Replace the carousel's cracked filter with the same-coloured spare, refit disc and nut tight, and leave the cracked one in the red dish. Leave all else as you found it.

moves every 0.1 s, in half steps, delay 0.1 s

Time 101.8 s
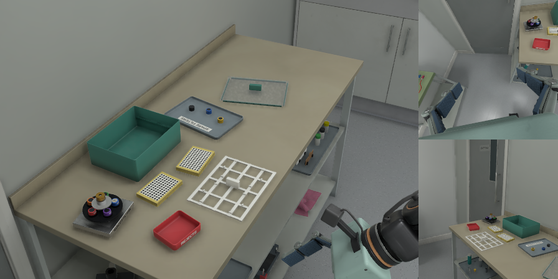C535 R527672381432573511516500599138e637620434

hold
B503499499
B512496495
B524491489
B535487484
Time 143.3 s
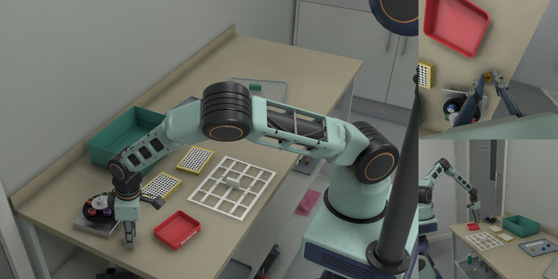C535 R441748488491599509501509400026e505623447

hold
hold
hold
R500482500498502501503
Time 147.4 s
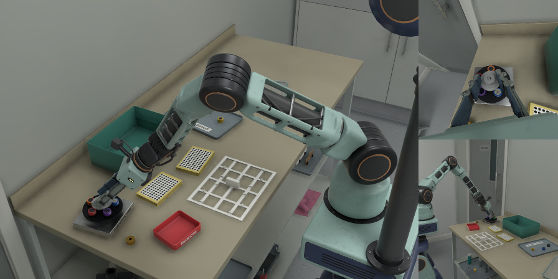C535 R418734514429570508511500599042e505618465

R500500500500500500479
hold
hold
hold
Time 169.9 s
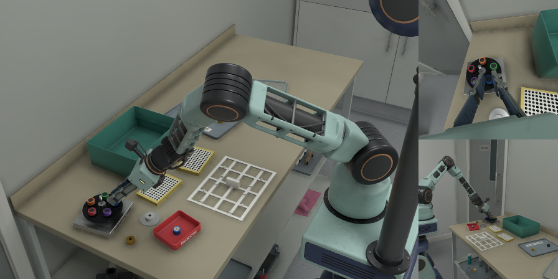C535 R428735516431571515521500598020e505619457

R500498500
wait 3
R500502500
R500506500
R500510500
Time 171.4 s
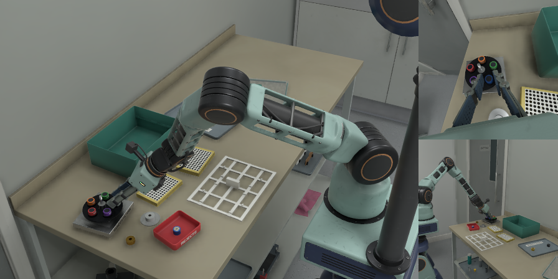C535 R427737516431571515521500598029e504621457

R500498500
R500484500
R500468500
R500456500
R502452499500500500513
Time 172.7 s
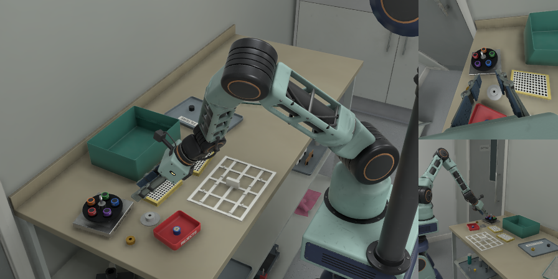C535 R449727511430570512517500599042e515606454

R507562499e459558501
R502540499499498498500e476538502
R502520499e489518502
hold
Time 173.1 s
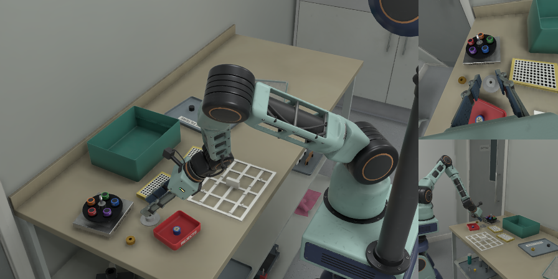C535 R452740510430570510515500599042e506618454

R500502500
hold
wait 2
R500512500
R500526500
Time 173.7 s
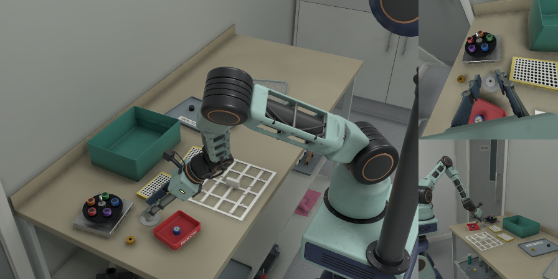C535 R452742510430571510515500599042e505620454

R500530500
R500526500
R500514500
hold
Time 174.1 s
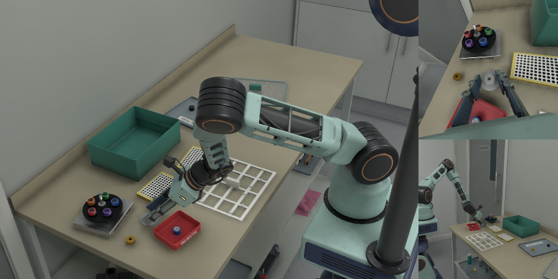C535 R452747510430571510515500599042e503624455

hold
R500500500500500500479
hold
hold
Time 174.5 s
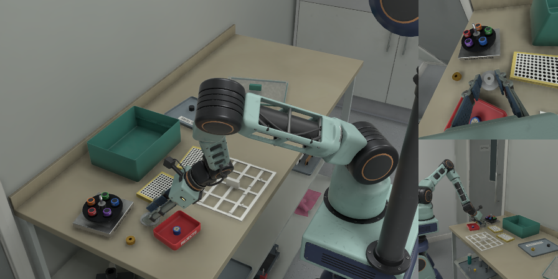C535 R452747510430571510515500599029e502625455

hold
hold
hold
R500498500500500500492
hold
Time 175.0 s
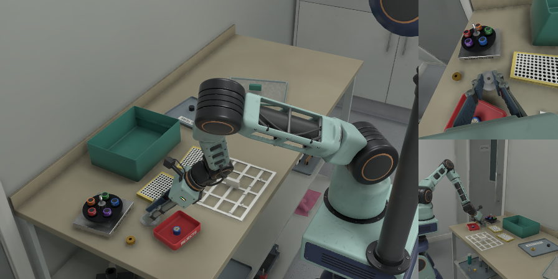C535 R452747510430571510515500599026e502625455

R500500500
hold
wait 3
R500480500
R498458501
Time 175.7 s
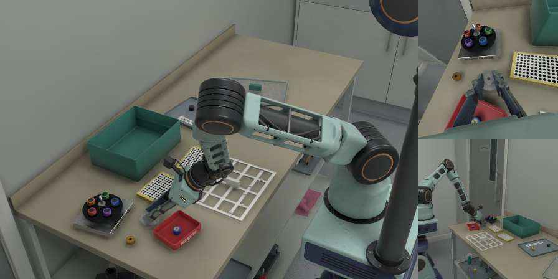C535 R452747510430571510515500599026e502625454

R500436500500498500500
R497420500e548428498
R483412502500498500500
R464416504500498500500
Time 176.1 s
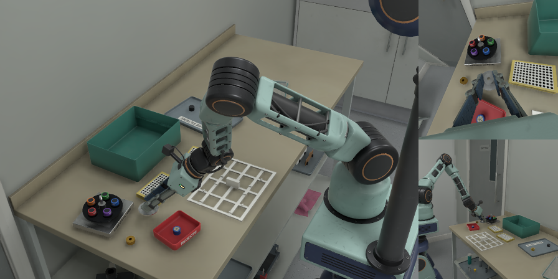C535 R452732510430571509514500599026e513608455

R436442508500498500500
R410474509
R397494509501498502500e474526512
R400500510e468534512
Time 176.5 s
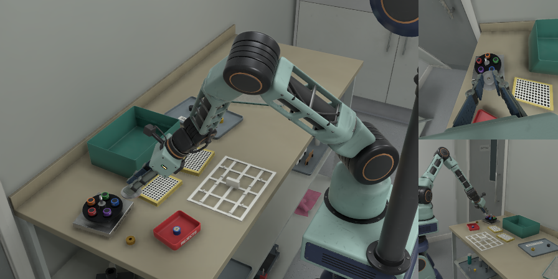C535 R439721512430571508512500599026e516604458

R414504508e471534515
R434510507e474532512
R464516502500498503500e478528506
R489522499e484522500
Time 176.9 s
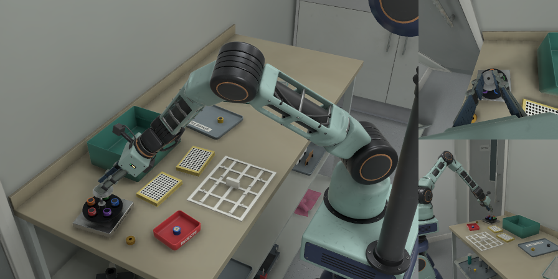C535 R420722514430571508511500599026e510611461

R500516500e492512499
Re497504500
hold
R502502499
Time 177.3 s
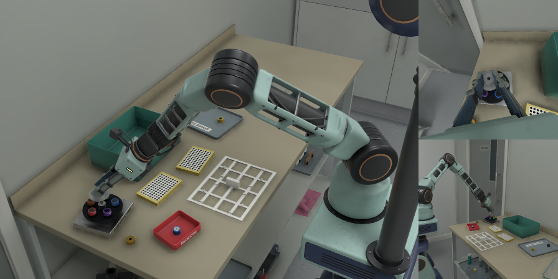C535 R418725514429570507511500599026e508614461

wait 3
R500502500
R500506500
R498510501
R498512501
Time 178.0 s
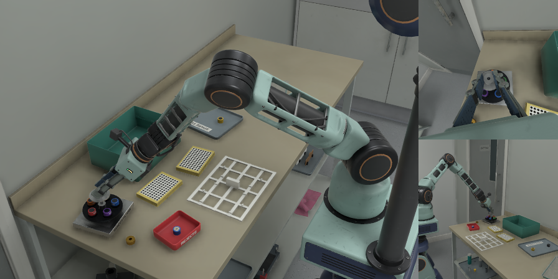C535 R419726514429570507510500599026e508614461

R500510500
R500512497499500498500
R499512498
R499510498
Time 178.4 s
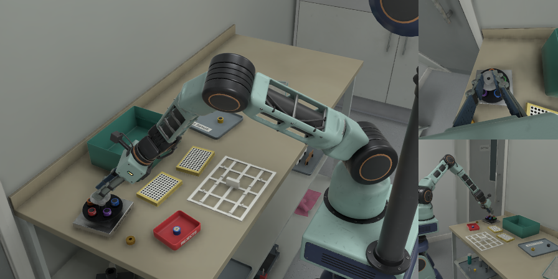C535 R419729514430571508511500599026e506616461

R499510498
R499510498
R499510498
R499510498
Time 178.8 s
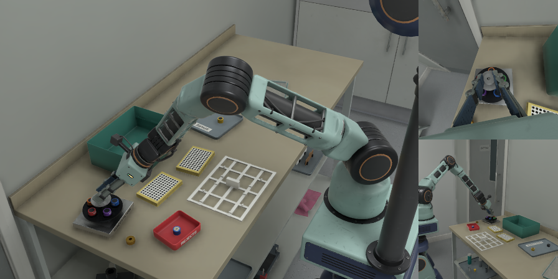C535 R419731514430571508511500599026e506618461

R499510498
R499510498
R500510497
R500510497
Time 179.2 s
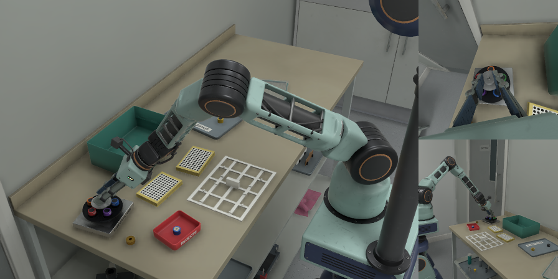C535 R418733514430571508511500599026e505619461

R499508498
R499508498
R500500500
hold
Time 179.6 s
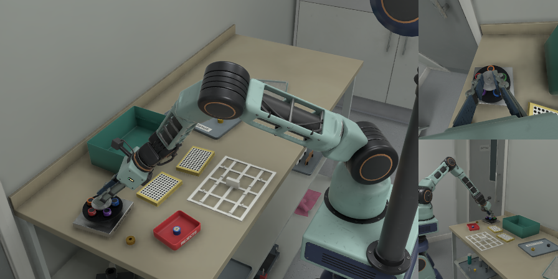C535 R419733514429570508511500599026e504620461

R499502498
hold
hold
hold
R499502498500500500514
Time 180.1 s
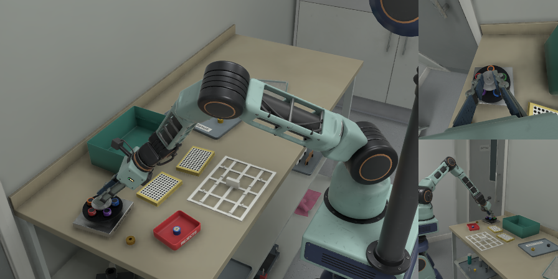C535 R419733514430571508511500599026e504620462

hold
hold
R501498502
R501494502
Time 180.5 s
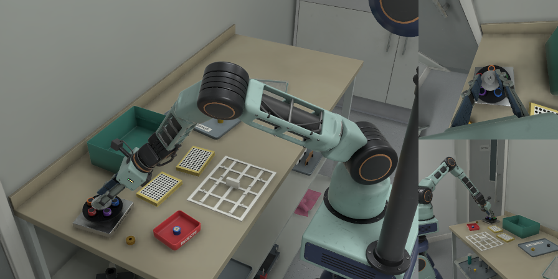C535 R418734514430571507511500599040e504620461

R500480500
R500466500502496499500
R501460502512486495500
R504464499523474490500
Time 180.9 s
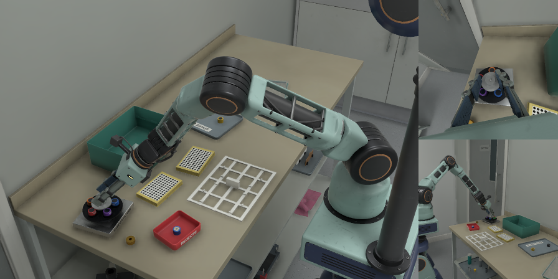C535 R418730514430571507510500600040e506617462

R508476485534458484500
R516490473541444480500e510488478
R524496469544434478500e508494469
R528500462546430476500
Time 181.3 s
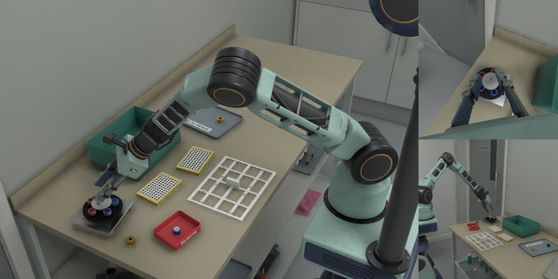C535 R421724511436577505478476595040e509612459

R528500462544430478500
R528502462543430479500
R528502465540428479500
R530500464538426480500e509498468
